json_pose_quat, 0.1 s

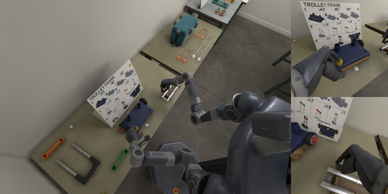R 501 -299 68, -2 36 -93, 100 -1 -3, 0, tips 14 38 123, 19 49 125, 7 44 68, -10 41 61, -22 40 55. L 457 90 98, -8 -61 -79, -99 15 -2, 24, tips 15 -20 124, 15 -74 125, 6 -43 74, -10 -40 66, -22 -39 59. Base. Camera 345 329 1016, 21 -45 -87, -81 -57 10
{"right": {"position": [0.501, -0.299, 0.068], "rotation": [0.139, -0.702, -0.688, -0.119], "gripper": 0.000, "thumb": [0.014, 0.038, 0.123], "index": [0.019, 0.049, 0.125], "middle": [0.007, 0.044, 0.068], "ring": [-0.010, 0.041, 0.061], "little": [-0.022, 0.040, 0.055]}, "left": {"position": [0.457, 0.090, 0.098], "rotation": [0.243, 0.614, -0.718, 0.218], "gripper": 0.024, "thumb": [0.015, -0.020, 0.124], "index": [0.015, -0.074, 0.125], "middle": [0.006, -0.043, 0.074], "ring": [-0.010, -0.040, 0.066], "little": [-0.022, -0.039, 0.059]}, "base": [0.000, 0.000, 0.000]}

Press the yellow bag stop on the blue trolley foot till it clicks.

{"right": {"position": [0.502, -0.299, 0.068], "thumb": [0.015, 0.042, 0.123], "index": [0.018, 0.051, 0.124], "ring": [-0.011, 0.041, 0.061], "little": [-0.021, 0.040, 0.055]}, "left": {"position": [0.457, 0.091, 0.090], "rotation": [0.248, 0.617, -0.717, 0.210], "index": [0.015, -0.073, 0.125], "middle": [0.006, -0.044, 0.074], "ring": [-0.010, -0.041, 0.065], "little": [-0.021, -0.039, 0.060]}}
